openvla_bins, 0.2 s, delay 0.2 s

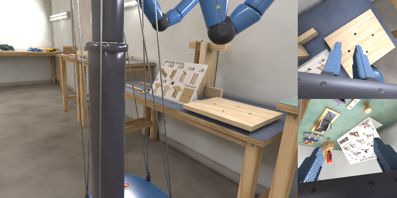R 609 -289 675, 63 76 13, 8 -23 97, 94. L 411 -432 1244, 49 85 18, -8 25 -96, 25. Base. Camera 1089, 4 -97 -26

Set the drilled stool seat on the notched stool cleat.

128 128 128 128 128 128 255 128 128 128 128 128 128 67 120 107 130
